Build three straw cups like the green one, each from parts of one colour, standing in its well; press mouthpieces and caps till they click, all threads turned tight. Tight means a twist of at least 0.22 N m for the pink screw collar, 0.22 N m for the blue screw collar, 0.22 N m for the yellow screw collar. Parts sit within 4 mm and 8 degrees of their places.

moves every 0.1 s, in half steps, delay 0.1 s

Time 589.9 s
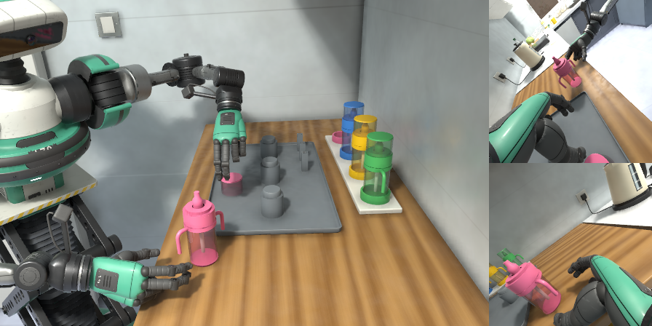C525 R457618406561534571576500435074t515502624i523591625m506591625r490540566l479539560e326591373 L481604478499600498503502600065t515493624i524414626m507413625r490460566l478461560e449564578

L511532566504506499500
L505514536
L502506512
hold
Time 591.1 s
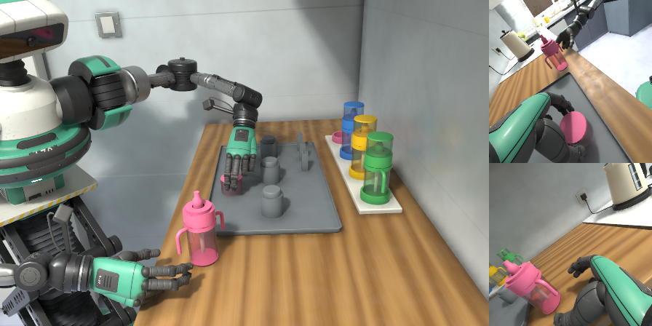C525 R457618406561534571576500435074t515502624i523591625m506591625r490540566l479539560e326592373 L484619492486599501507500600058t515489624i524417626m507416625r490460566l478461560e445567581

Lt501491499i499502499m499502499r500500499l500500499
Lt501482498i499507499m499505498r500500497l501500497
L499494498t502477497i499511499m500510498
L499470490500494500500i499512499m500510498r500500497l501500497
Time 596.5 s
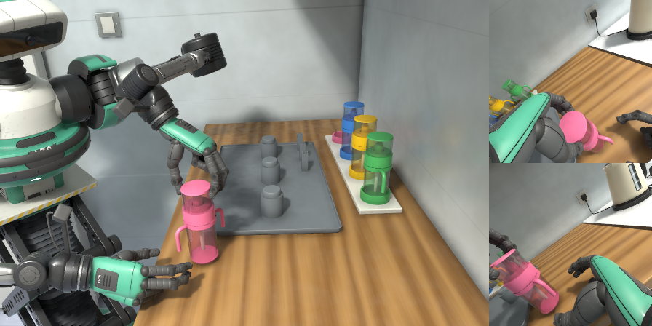C525 R457618406561534571576500435074t515502624i523591625m506591625r490540566l479539560e326591373 L471589423498599489402500518049t514484624i524420625m507421625r490457556l478459551e471542516

R496472499t500503500i500498500m500499500 L501464502t504460488i498521497m499519495
R489444499t500510501i500495501m500496500r500500498l500500499 L502430506t504465490i498518497m499517496
R472426498t500504500i500498500m500498500r500500499l501500500 L510412524500496500500t503469492i498517497m499515496e490466520
R455424498t500499500r500500501l500500501 L522414543500494500500t503471493i498516497m500514496
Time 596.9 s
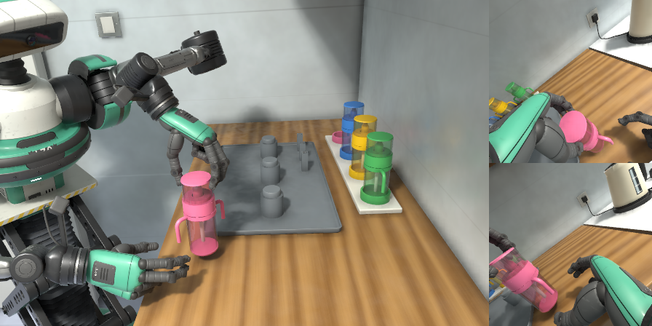C525 R456612405561534571576500435069t515505624i523589625m506590625r490540566l479539559e325588372 L472582424498599489402500518049t514484624i524420626m506421625r490457556l478459551e470540516

R439428494r500500501l500500501 L537434568500490500500t503473494i498515498m500514497
R433436494500498500500 L547464586500486500500t503474494i499514498m500513497
R439450494 L552486595500486500500t502475495i499513498m500512497
R454462496 L554496596500486500500t502476495e494522586
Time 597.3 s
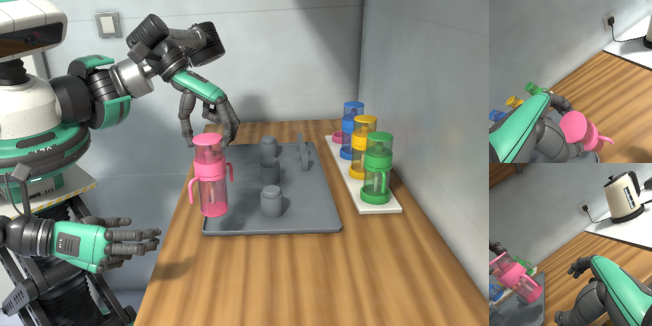C525 R444597404561534571576500435069t515505624i523589625m506589625r490540566l479539560e313577370 L479568437498599488401500511050t514485624i524420625m506421625r490457556l478459551e470537528

R475480500 L556500595502486499500i498512499e489520581
R492492501 L555500593502486499500m500511498
L555500593502486499500t501477496
L558500595500486500500
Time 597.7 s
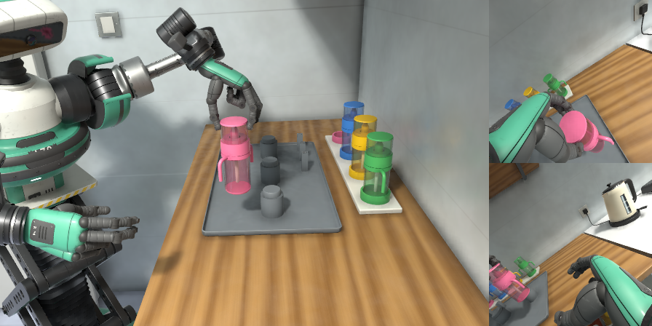C525 R438592403561534571576500435069t515505624i523589625m506589625r490540566l479539560e307572371 L491568458500599488400500501050t514485624i524419626m506420625r490457556l478459551e468543546

L558500595500486500500
L557500593502484499500i499512498
L557498593502484499500
L559498592502486499500
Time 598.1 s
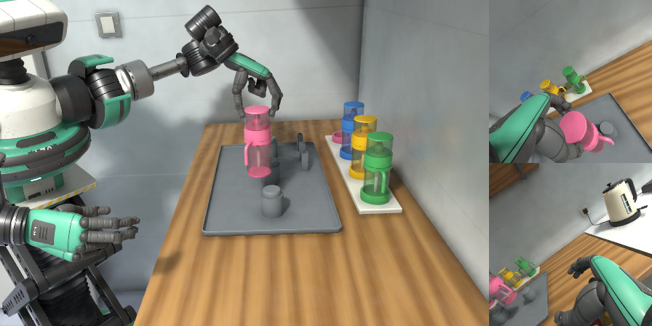C525 R438592403561534572576500435069t515505624i523589625m506589625r490540566l479539560e307572371 L503568478501599488401499490050t514485624i524420626m506421625r490457556l478459551e463550560

L561500590500486500500
L561498590499486498500
L561498592501486497500
L561500592502486499500
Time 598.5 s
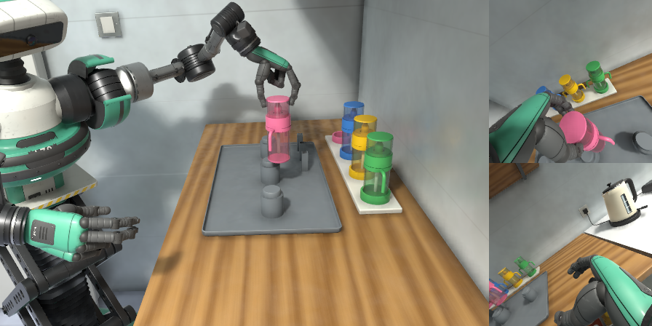C525 R438592403561534572576500435069t515505624i523589625m506589625r490540566l479539560e307572371 L517568497502599488402499480050t514486624i524420625m507421625r490457556l478459551e458556568

L562500589500486500500
L564500587500486500500
L564498587501484497500
L566498586501486497500
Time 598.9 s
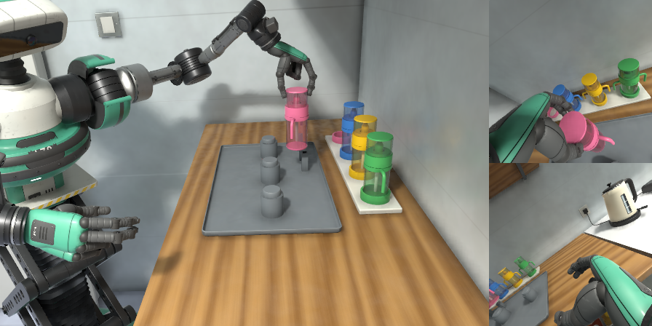C525 R438592403561534572576500435069t515505624i523589625m506589625r490540566l479539560e307572371 L530569517502599489405499470050t514486624i524420625m507421625r490457556l478459551e455559572

L566498586500486500500
L566500586500486500500
L567498583501486497500
L569498583501486497500
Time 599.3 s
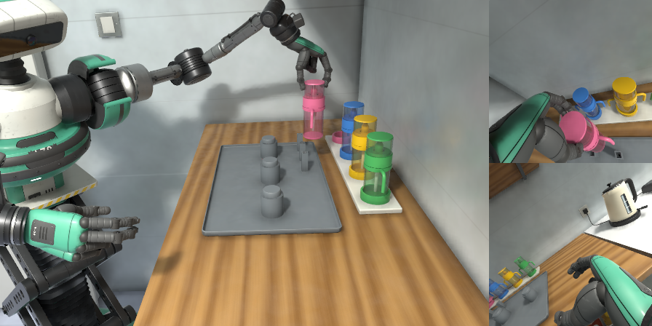C525 R438592403561534572576500435069t515505624i523589625m506589625r490540566l479539560e307572371 L545569536503599489408499460050t514486624i524420625m507421625r490457556l478459551e455559572

L571498582501484497500
Re502500499 L570500580499484498500e522472465
L570502578501486497500e526464456
L566500575501486497500
